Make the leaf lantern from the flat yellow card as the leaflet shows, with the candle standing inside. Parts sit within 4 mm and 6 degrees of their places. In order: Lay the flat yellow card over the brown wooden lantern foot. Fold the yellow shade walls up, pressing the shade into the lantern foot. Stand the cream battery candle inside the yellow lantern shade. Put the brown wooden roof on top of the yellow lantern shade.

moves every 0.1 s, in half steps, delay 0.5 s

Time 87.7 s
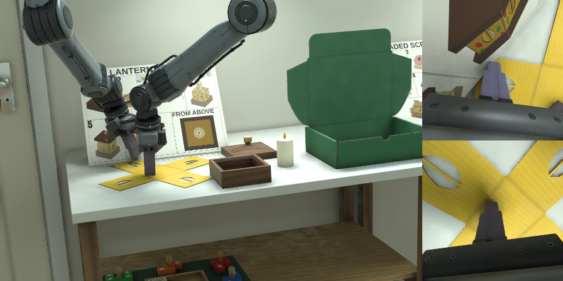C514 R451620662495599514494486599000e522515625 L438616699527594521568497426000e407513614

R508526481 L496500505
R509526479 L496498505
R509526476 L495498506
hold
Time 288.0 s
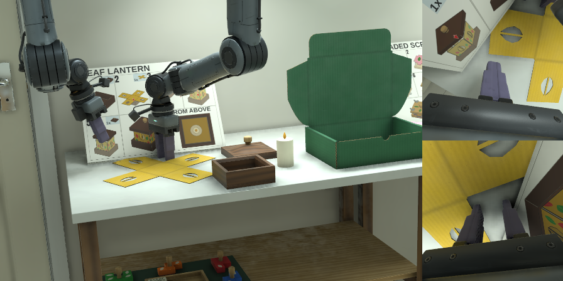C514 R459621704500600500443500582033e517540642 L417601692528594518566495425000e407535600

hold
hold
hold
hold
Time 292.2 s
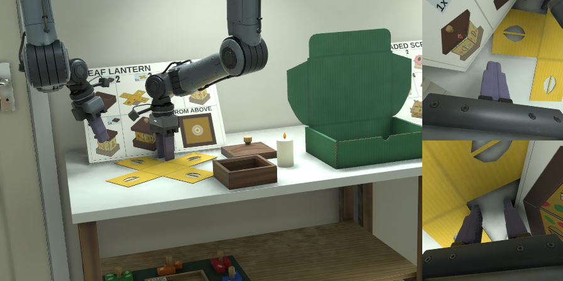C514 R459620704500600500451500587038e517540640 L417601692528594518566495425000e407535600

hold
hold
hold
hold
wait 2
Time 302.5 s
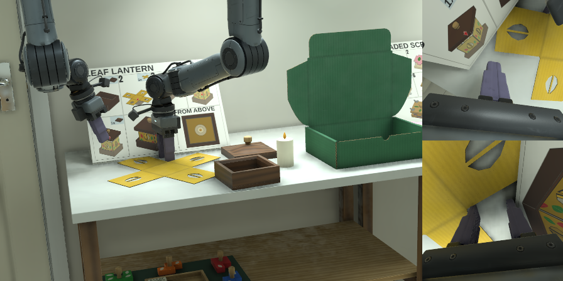C514 R460620702500600500461500592045e517541638 L417601692528594518566495425000e407535600

hold
hold
hold
hold
hold
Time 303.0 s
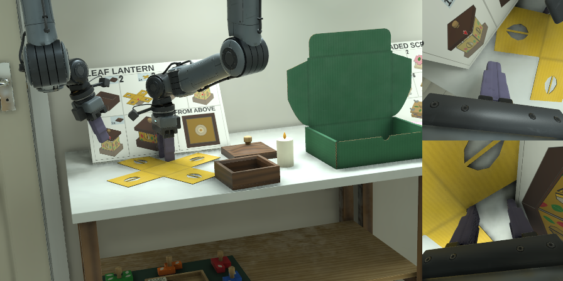C514 R460620702500600500463500593047e517541638 L417601692528594518566495425000e407535600

hold
hold
hold
hold
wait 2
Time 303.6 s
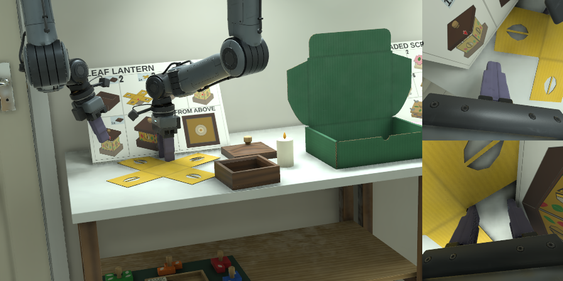C514 R460620702500600500464500593048e517541638 L417601692528594518566495425000e407535600

hold
hold
hold
hold
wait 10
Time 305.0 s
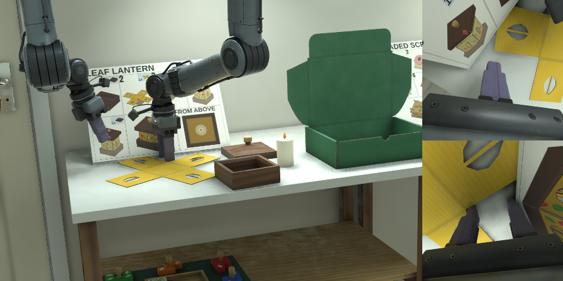C514 R460620702500600501464499593048e517541638 L417601692528594518566495425000e407535600

hold
hold
hold
hold
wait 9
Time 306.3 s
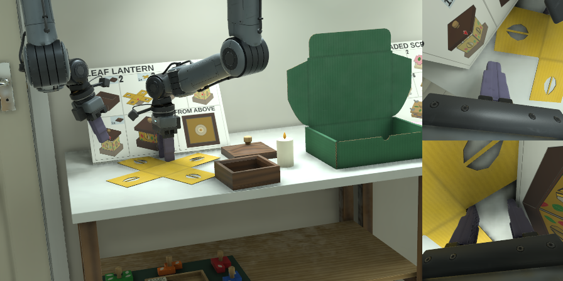C514 R460620702500600500464500593048e517541638 L417601692528594518566495425000e407535600

hold
hold
hold
hold
hold
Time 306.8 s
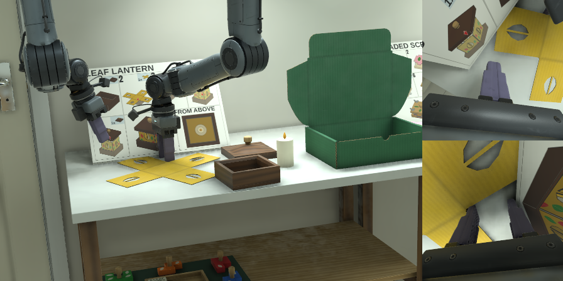C514 R460620702500600500464500593048e517541638 L417601692528594518566495425000e407535600

hold
hold
hold
hold
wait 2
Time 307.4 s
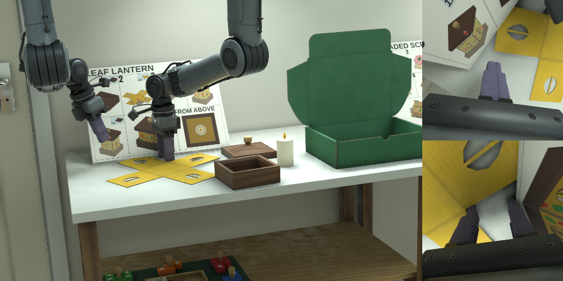C514 R460620702500600500464500593048e517541638 L417601692528594518566495425000e407535600

hold
hold
hold
hold
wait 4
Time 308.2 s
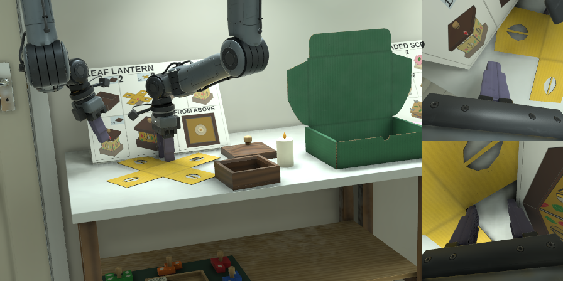C514 R460620702500600500464500593048e517541638 L417601692528594518566495425000e407535600

hold
hold
hold
hold
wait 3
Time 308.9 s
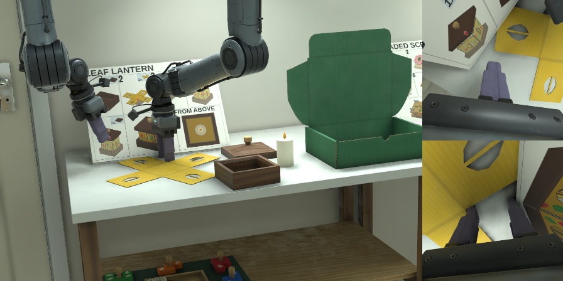C514 R460620702500600500464500593048e517541638 L417601692528594518566495425000e407535600

hold
hold
hold
hold
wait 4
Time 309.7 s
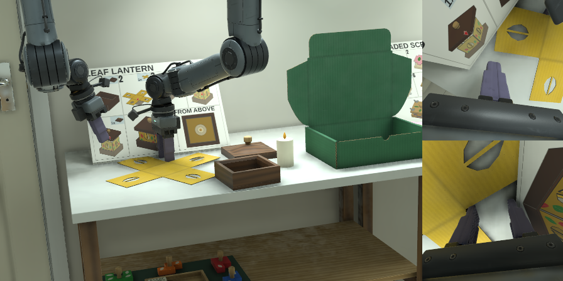C514 R460620702500600500464500593048e517541638 L417601692528594518566495425000e407535600

R498502499500500500504
R500502497500502500500
hold
R501502496
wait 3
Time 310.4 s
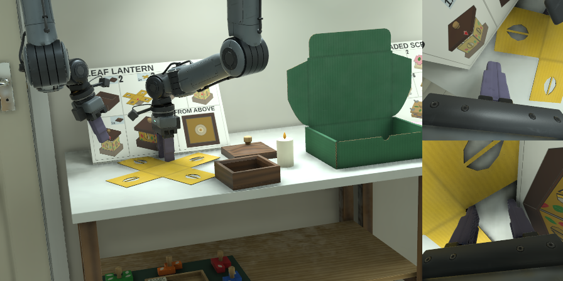C514 R460620702500600500464500593050e517541638 L417601692528594518566495425000e407535600

hold
hold
hold
hold
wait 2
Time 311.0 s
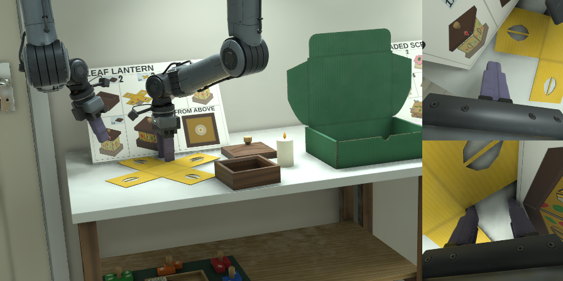C514 R460621702500600500464500593050e517541637 L417601692528594518566495425000e407535600

hold
hold
R500502497500502500500
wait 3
R500502497500502500505
hold
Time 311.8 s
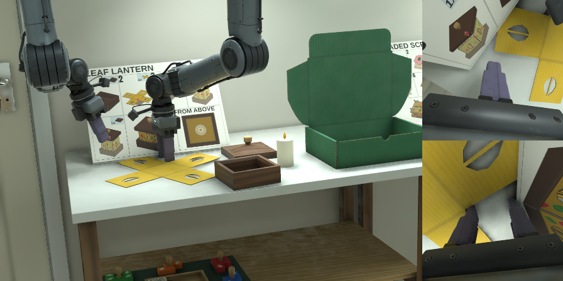C514 R460621702500600500464500593051e517541637 L417601692528594518566495425000e407535600

R501502496
R501502496500502500500
hold
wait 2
R501502496
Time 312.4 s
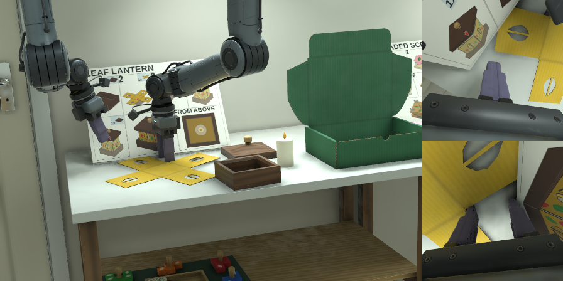C514 R460621702500600500465500594051e517541637 L417601692528594518566495425000e407535600

hold
hold
hold
hold
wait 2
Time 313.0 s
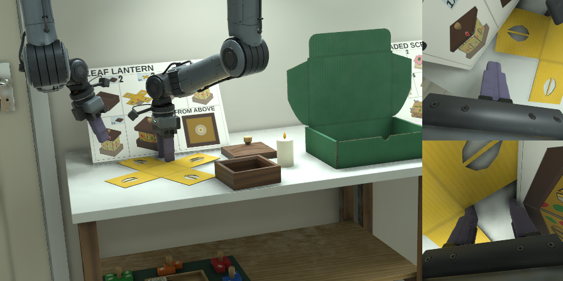C514 R460621701500600500465500594053e517541637 L417601692528594518566495425000e407535600

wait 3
R500502497
R500502497500502500500
hold
R501502496
R501502496500502500500
R501502496500504500500
hold
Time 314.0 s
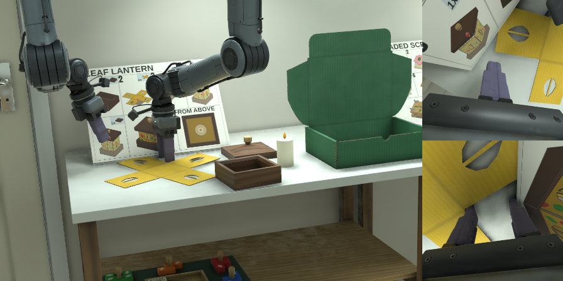C514 R460621701500600500466500594053e517541637 L417601692528594518566495425000e407535600

hold
hold
hold
hold
R500502497
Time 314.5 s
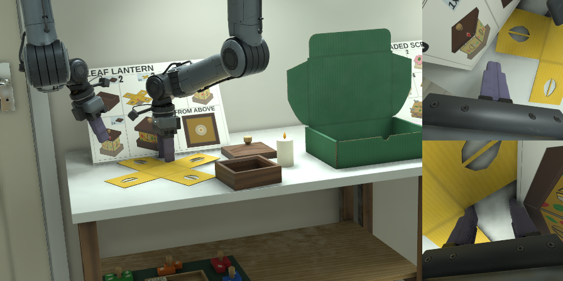C514 R460621701500600500466500594053e517541636 L417601692528594518566495425000e407535600

hold
hold
hold
hold
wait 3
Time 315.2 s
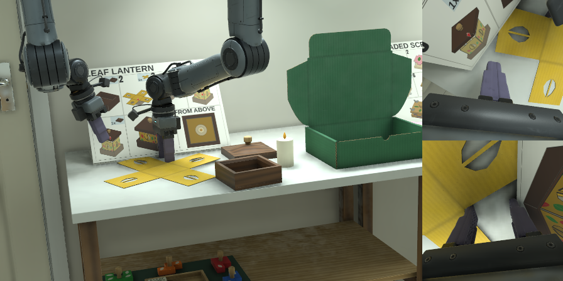C514 R460621701500600500467500594054e517541636 L417601692528594518566495425000e407535600

hold
R500500500500500500500
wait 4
R500500500
hold
hold
hold
R498502499500502500505
R500502497
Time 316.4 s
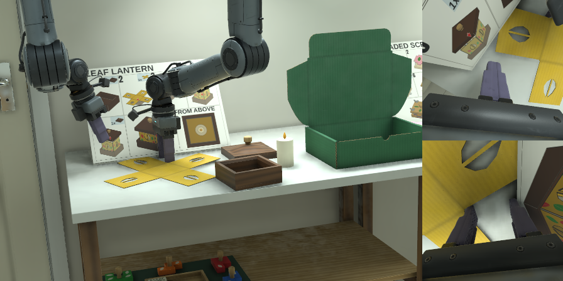C514 R460621701500600500467500594054e517541636 L417601692528594518566495425000e407535600

R500502497500504500500
hold
hold
hold
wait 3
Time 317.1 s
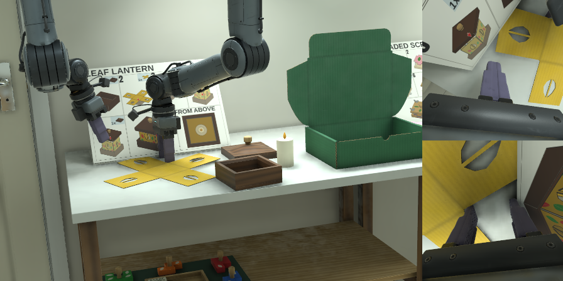C514 R460621701500600500468500595056e517541636 L417601692528594518566495425000e407535600

hold
hold
hold
hold
hold
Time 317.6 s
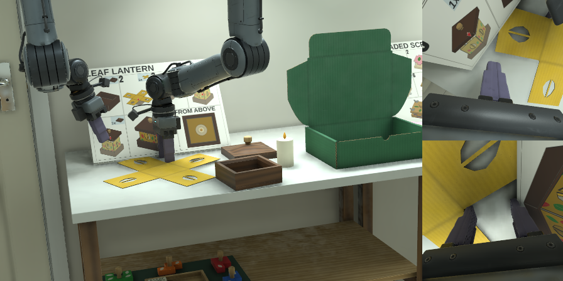C514 R460621701500600500468500595056e517541636 L417601692528594518566495425000e407535600

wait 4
R498502496500500500505
hold
R499502494
hold
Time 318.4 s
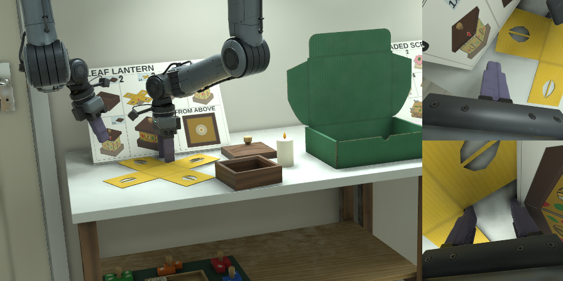C514 R460620701500600500469500595057e518541636 L417601692528594518566495425000e407535600

R499502494497500500500
hold
hold
hold
hold
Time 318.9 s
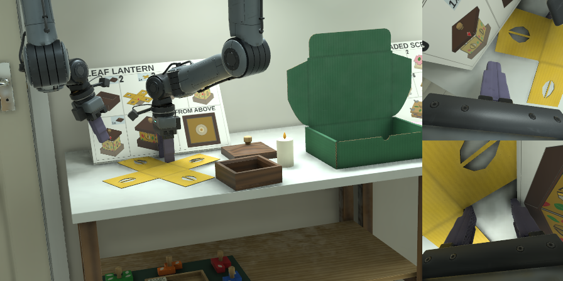C514 R460620700500600501469499595058e518541636 L417601692528594518566495425000e407535600

hold
R500502497
hold
hold
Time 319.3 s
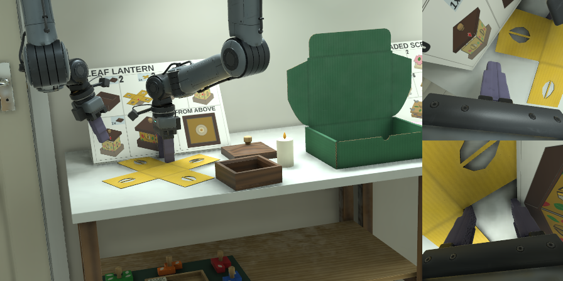C514 R460620700500600500470500595059e518541636 L417601692528594518566495425000e407535600

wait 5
R500502497500500500500
R499502494
hold
R499502494498502499500
hold
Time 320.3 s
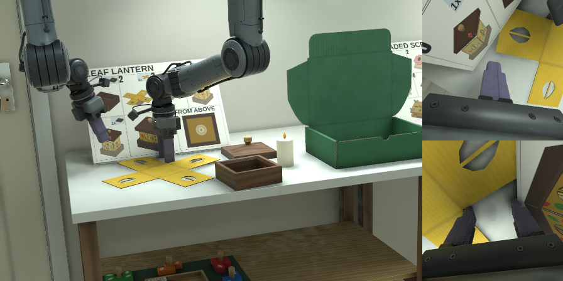C514 R460620700500600500470500595059e518541636 L417601692528594518566495425000e407535600

hold
hold
hold
hold
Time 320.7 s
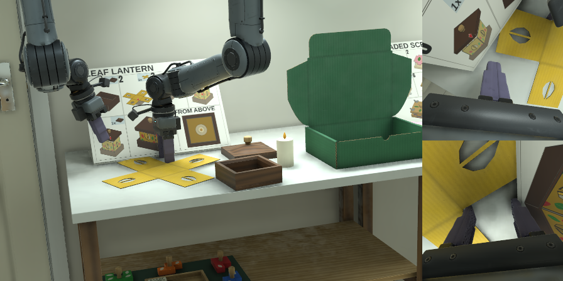C514 R460620700500600501471499596059e518541635 L417601692528594518566495425000e407535600

hold
hold
hold
hold
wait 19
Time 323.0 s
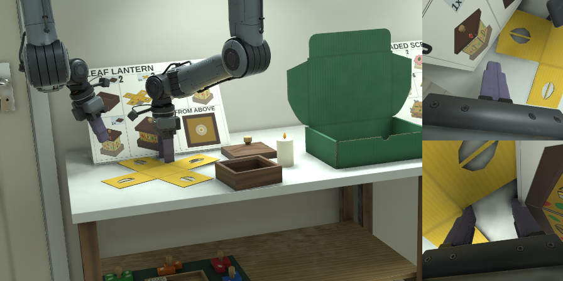C514 R460620700500600501471500596060e518541635 L417601692528594518566495425000e407535600

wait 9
R500502497499498502505
hold
hold
hold
hold
hold
hold
R500502497
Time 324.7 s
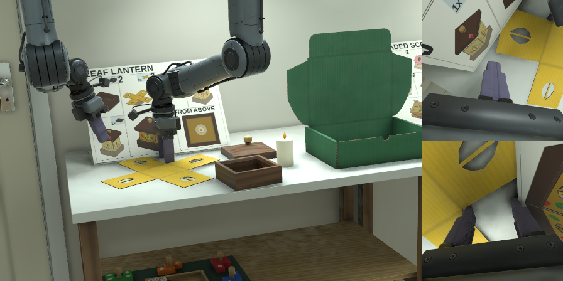C514 R460620700500600500471500596061e518541635 L417601692528594518566495425000e407535600

hold
R500502497
hold
hold
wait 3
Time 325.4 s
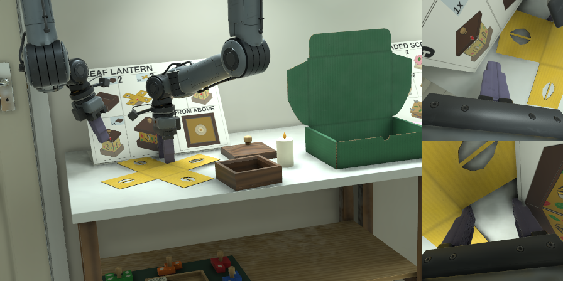C514 R460620699500600500470500596062e518541635 L417601692528594518566495425000e407535600

hold
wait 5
R500502497500502500505
hold
R501502496
